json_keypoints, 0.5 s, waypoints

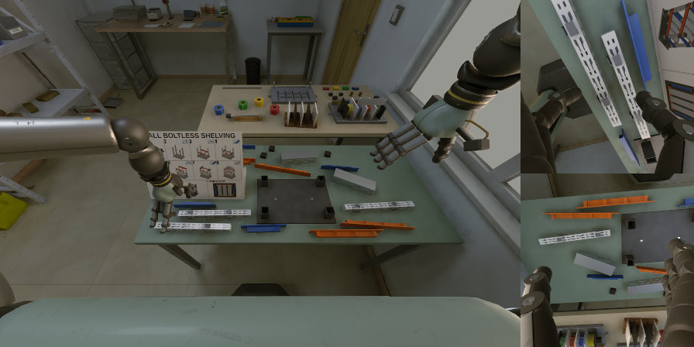R 433 -371 1122, -1 0 -100, 0 100 0, 126, tips 0 -75 145, 23 74 147, 0 74 147, -23 74 147. L 433 285 880, -1 0 -100, 90 -44 -1, 62, tips 0 42 145, 23 -100 131, 0 -37 147, -23 -100 131. Base. Head 0 52. Camera 130 0 1443, 62 0 -79, 0 -100 0
{"right": {"points": [434.0, -371.9, 1241.6, 432.6, -444.5, 1121.4, 432.6, -298.4, 1121.9], "thumb": [0.0, -75.3, 145.1], "index": [23.0, 73.6, 146.7], "middle": [0.0, 73.6, 146.7], "ring": [-23.0, 73.6, 146.7]}, "left": {"points": [434.7, 285.2, 1000.3, 470.4, 266.8, 880.0, 396.5, 302.6, 880.6], "thumb": [0.0, 42.5, 145.1], "index": [23.0, -100.0, 131.5], "middle": [0.0, -37.3, 146.9], "ring": [-23.0, -100.1, 131.5]}, "base": [0.0, 0.0, 0.000], "head": [-0.001, 0.901]}

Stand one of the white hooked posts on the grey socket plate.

{"right": {"points": [434.0, -371.4, 1241.5, 432.6, -444.1, 1121.3, 432.5, -298.0, 1121.7]}, "left": {"points": [401.2, 388.3, 945.1, 439.8, 385.1, 824.9, 361.2, 390.5, 825.4], "thumb": [0.0, 40.4, 145.1], "index": [23.0, -103.1, 129.5], "middle": [0.0, -36.0, 146.9], "ring": [-23.0, -103.1, 129.5]}, "base": [-0.1, 0.0, 0.000]}
